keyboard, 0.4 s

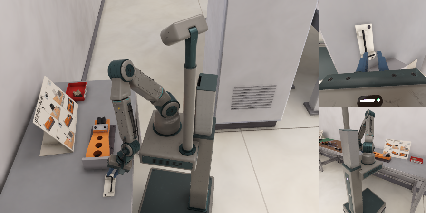R -284 1270 944, -50 86 -2, -86 -50 -4, 22. Base. Camera 1356, -2 66 75, 100 4 0

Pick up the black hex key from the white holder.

> d8 f20 s19
